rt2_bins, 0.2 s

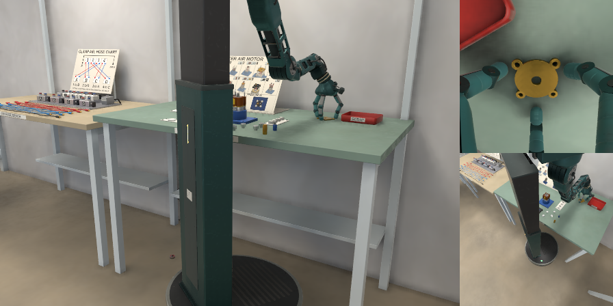R 546 176 866, 0 0 -100, -89 46 0, 78, tips 0 -49 153, 40 23 153, -40 23 152. Base. Camera -620 -1184 1166, 44 86 -26, 89 -45 0

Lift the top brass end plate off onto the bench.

0 128 128 128 128 128 128 106 128 130 128 129 128 128 126 129 128 128 128 128
